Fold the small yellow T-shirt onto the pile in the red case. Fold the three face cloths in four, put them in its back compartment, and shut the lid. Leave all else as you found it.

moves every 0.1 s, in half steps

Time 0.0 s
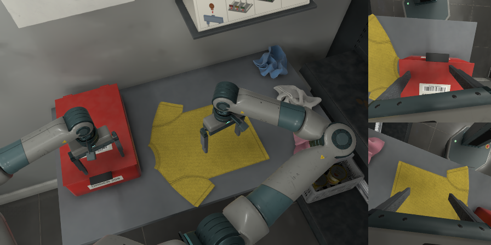C557 R522749389500600500413500451128e599703361 L416750369500600500413500451128e348693320

R499498498 L499498498
E509490
E529465
E556432
E578406
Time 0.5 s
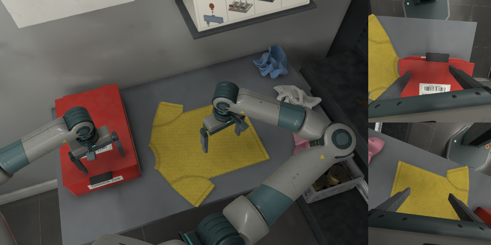C557 R522749389500600500413500451128e599703361 L416750369500600500413500451128e348693320

E584399
E572413
E546444
hold
hold
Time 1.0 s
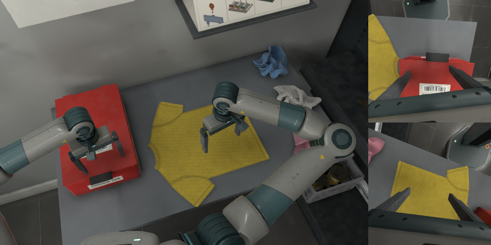C557 R522749389500600500413500451128e599703361 L416750369500600500413500451128e348693320

hold
hold
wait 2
L499500492506502502500
L499500486512504505495
L498500478517506507500
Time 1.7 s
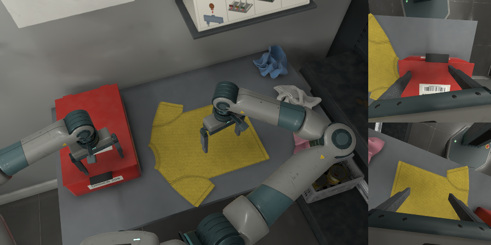C557 R522749389500600500413500451128e599703361 L416750369499600502413500451123e347692319

L498500474523508510497
L498502472525508510500
L498502472527510510496
L496502472525510512500
L498500472527510512497
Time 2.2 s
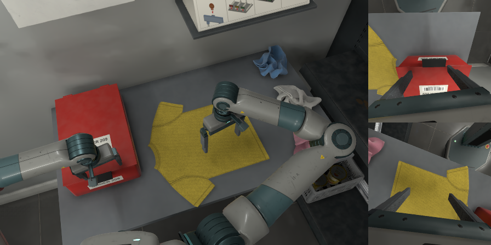C557 R522749389500600500413500451128e599703361 L416751363492597521410502457116e344689315

L498500470527508512500
L498500470527508512497
L498500470525510512500
L498498472525510512496
L500498470525510510500
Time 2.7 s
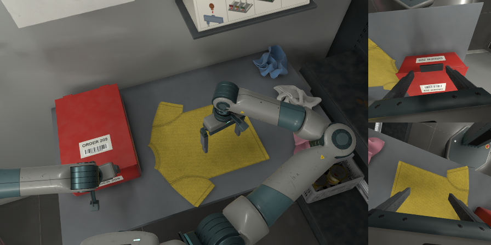C557 R522749389500600500413500451128e599703361 L416751358485590541407501464106e343686313

L500498472525508510500
L500500474521508510500
L500498480515506507500
L499498488510504505500
hold
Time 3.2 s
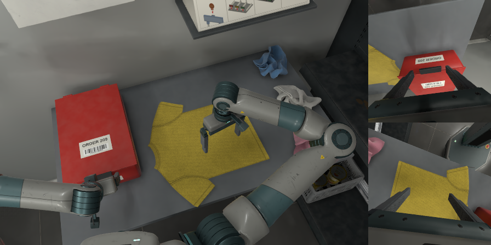C557 R522749389500600500413500451128e599703361 L416751353482582555405500469106e344684313

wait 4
L498498496
hold
hold
L498508504500498500493
L495520512500498500486
L492530519
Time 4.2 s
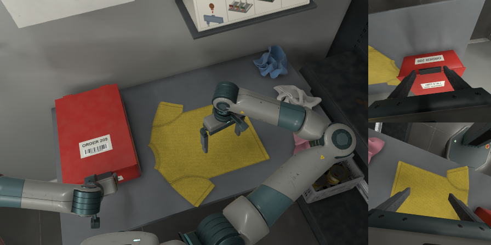C557 R522749389500600500413500451128e599703361 L415752354482582555405500469092e344685313

L492532519
L493520513
hold
L498500500
hold
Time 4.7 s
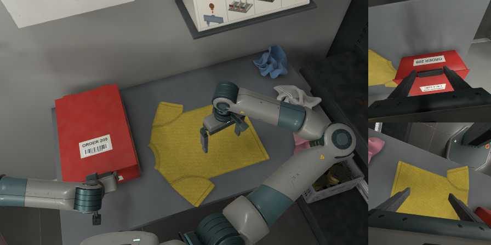C557 R522749389500600500413500451128e599703361 L414756357482582554405500468092e343689314

hold
L500500498500502500496
hold
L500498496500500500496
hold
L498498498500500500496
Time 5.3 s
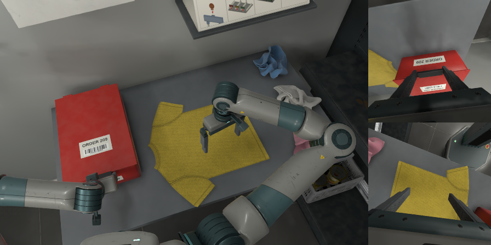C557 R522749389500600500413500451128e599703361 L414757357482582554405500469084e343689314

L498498498
L500498498500500500496
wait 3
L500488498502500500500e500488496
L500478498504500500500
L500462500508500501500
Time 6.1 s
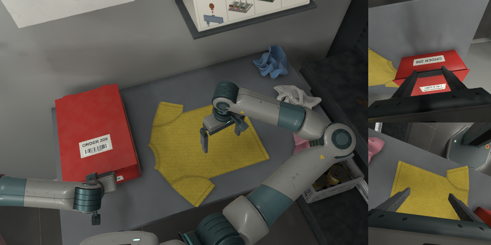C557 R522749389500600500413500451128e599703361 L414755357482582555405500469080e343688314

L500452500510500503500
L498444502510500503500
L498442502512500503500
L498442504512500503500
L498444504512500505500
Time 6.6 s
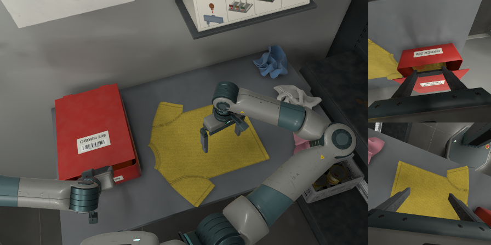C557 R522749389500600500413500451128e599703361 L414746357481579559405500469080e343680311

L498444506512500503500
L498444506512500503500
L497444508512500503500
L497444508512500503500
L497452508510500503500
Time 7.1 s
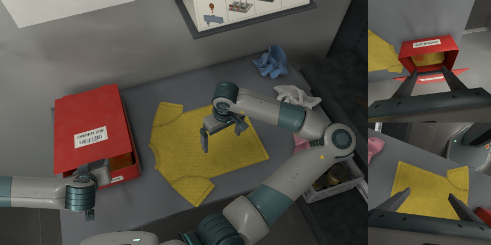C557 R522749389500600500413500451128e599703361 L413734359479573565405500469080e344674308

L498464506
L498478502
hold
hold
hold
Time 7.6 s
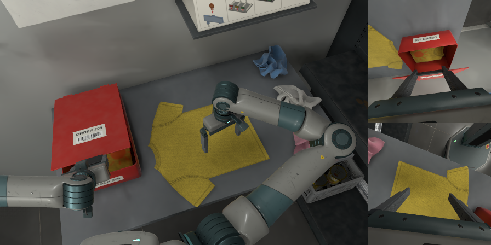C557 R522749389500600500413500451128e599703361 L413729361478572566405500469080e344672306

L498482502506500502500
L498466506508500503500
L495444514512500503500e501472482
L492432519514500505500
L490424523516500505500
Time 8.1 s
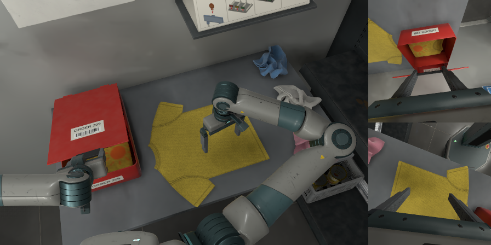C557 R522749389500600500413500451128e599703361 L412720363477568570405500469080e344668304

L490422527516500505500
L490422529516500505500
L488422531516500505500
L487424533516500505500
L487426535516500505500
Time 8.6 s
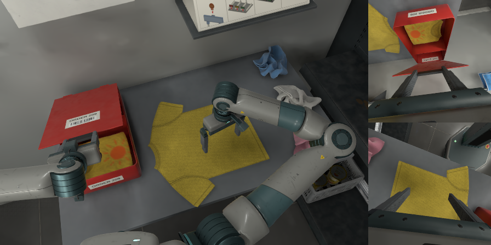C557 R522749389500600500413500451128e599703361 L410704370475560576405500469080e344662299

L485426539516500505500
L485426541518500505500
L485430543516500505500
L484432545516500505500
L482434547516500505500
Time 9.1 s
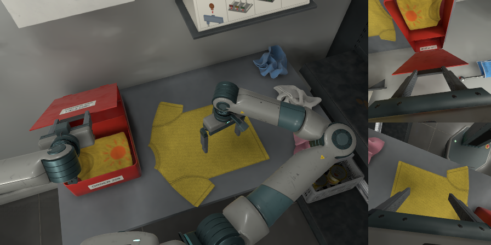C557 R522749389500600500413500451128e599703361 L407691379473552581405500469080e345659297

L482434549518500505500
L482436551518500505500
L482438553516500505500
L480440555516500505500
L480444555516500505500
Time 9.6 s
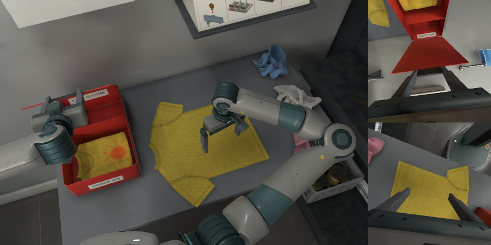C557 R522749389500600500413500451128e599703361 L403676391472542586405500469080e346658297

L480446557518500505500
L479448559518500505500
L479450561516500505500
L477452562516500505500
L477454564516500505500
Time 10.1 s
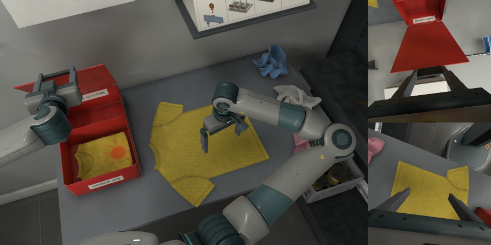C557 R522749389500600500413500451128e599703361 L398666404470531590405500469080e347659299

L477458564516500505500
L477460566516500505500
L477464564516500505500
L480470555514500503500
L485480541510500503500
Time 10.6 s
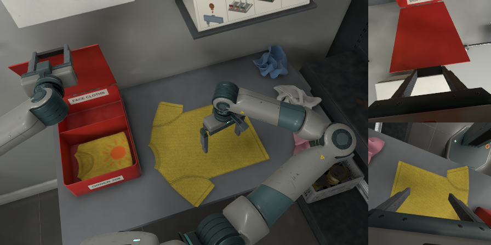C557 R522749389500600500413500451128e599703361 L394658418469521593405500469080e349661303

L490488523
hold
hold
L498500498502500500500
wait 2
L498500500
L498498504506500502500
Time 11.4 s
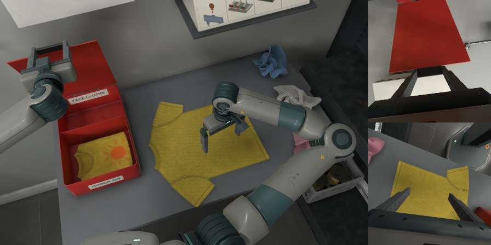C557 R522749389500600500413500451128e599703361 L393657420469520593405500469080e350661304

L495496508510500503500
L495494512512500503500
L495492512512500503500
L495492512512500505500
L495492512514500505500
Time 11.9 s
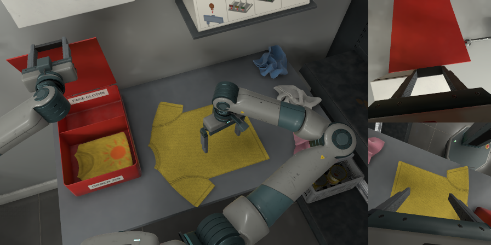C557 R522749389500600500413500451128e599703361 L393655423469512594405500469080e350663305

L495492512514500505500
L495492512514500505500
L495492512514500505500
L495492512514500505500
L495492512516500505500
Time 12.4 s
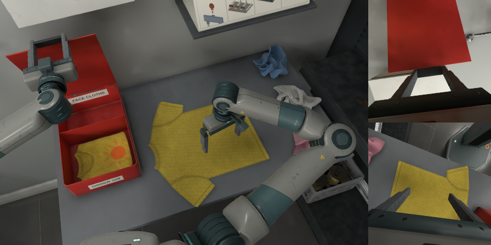C557 R522749389500600500413500451128e599703361 L392654426469502595405500469080e349666307

L495492512516500505500
L495492512516500505500
L495492512516500505500
L495492512516500505500
L495492510514500505500
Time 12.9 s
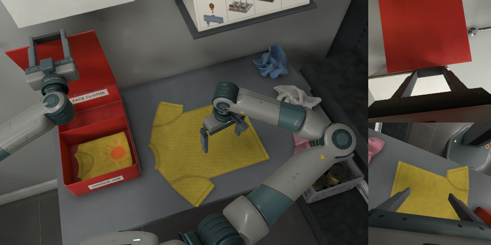C557 R522749389500600500413500451128e599703361 L391653429469491595405500469080e348669309

L495492510514500505500e503512510
L495494510514500505500e512490503
L499494512516500505500e523460490
L501494512516500505500e546418478
L501496512514502505500e573388468
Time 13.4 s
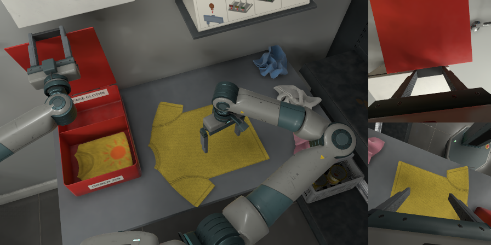C557 R522749389500600500413500451128e599703361 L390652431469479593405500469080e351665308

L499496512512502505500e599374464
L499498512512502503500e623380468
R500498498 L497498512512500503500e640392475
L495498512512500503500e647414488
L495496510510500503500e643436495
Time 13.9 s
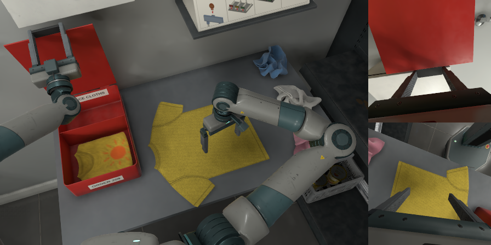C557 R522749388500600500413500451128e599703361 L389651434470470590405500469080e376640301

L496496506508500503500e608462500
L500500494498500500500e468514503
Le432526503
hold
L498498496498502500500
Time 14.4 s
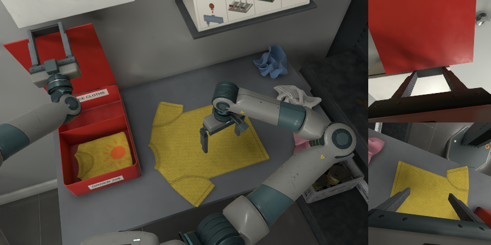C557 R522749389500600500413500451128e599703361 L388650434470468590405500468080e379639301

L502498498
hold
L500498496498502500510
L500498496498502500508
hold
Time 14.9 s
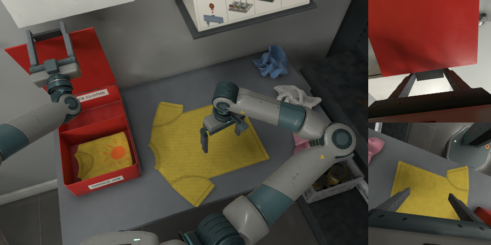C557 R522749389500600500413500451128e599703361 L389651435470469590405500469088e378639301

hold
hold
hold
L498496496
L500494494
L501492492
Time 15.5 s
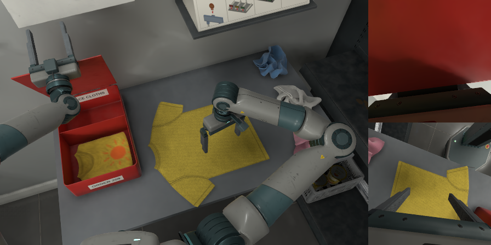C557 R522749389500600500413500451128e599703361 L389650434470469590405500469088e378639300

L501492492
hold
hold
hold
R492492505506496504497
R485488515511492509492
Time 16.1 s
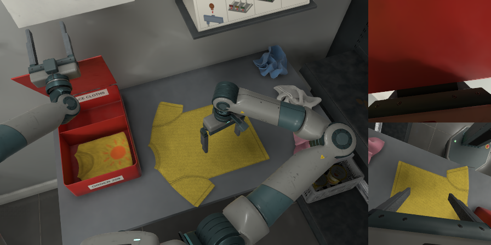C557 R522749389500600500413500451127e599703361 L389650434470469590405500469088e378638300

R472480528519488518500
R465476535524484522495
R457472541528482524500
R455472541528482524495
R451472542528482526500
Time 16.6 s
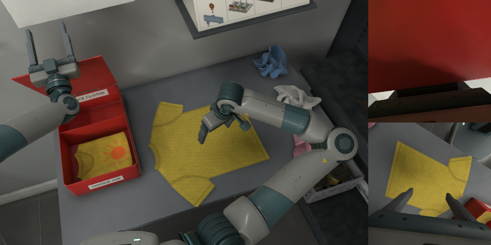C557 R514745397484597516420496440110e601706359 L389650434471469590405500469088e378638300

R451472542528482526495
R449470542530482526500
R447470540530482526495
R445470540530482526500
R445468540528482526495
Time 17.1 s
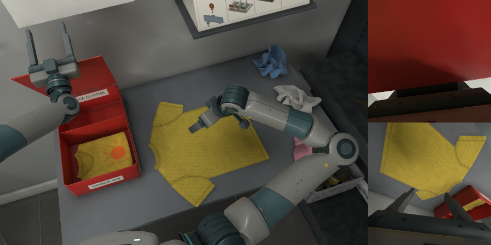C557 R503739406463587532429496429100e603710357 L389650434470469590405500469088e378638300

R443470540528482526500
R443468540528482526495
R441470539530480526500
R441468539530480528495
R441468539530482528500
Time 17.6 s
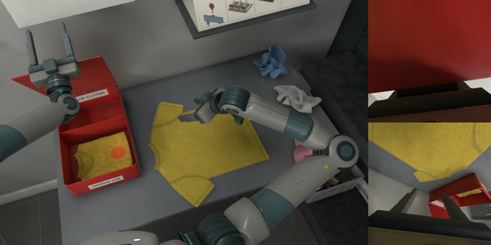C557 R491733415443571541441499419085e603713356 L389650434470469590405500469088e378638300

R439468539528482528495
R437470537528482526500
R439472535528482526496
R454478526523486520500
R469482518517490515500
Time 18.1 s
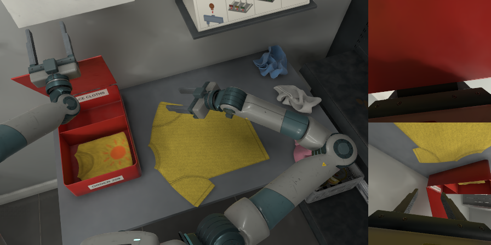C557 R479727423426550545452506413076e603714357 L389650434470469590405500469088e378638300

R479486510511494511500
R481488509509496509500
R481490509508496507500
R479492508508496507500
R481492509508496507500e494478506 Le500504504
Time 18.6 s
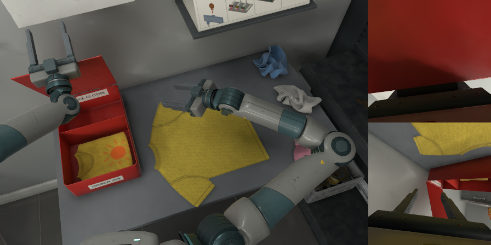C557 R475725426421542545454509411076e602713358 L389650434470469590405500469088e378638300

R473488510511494511497e492460505 Le508500505
R463480517517492513500e489450509
R467482515515492513500e485452511
R479488510e491472507
Re496494504
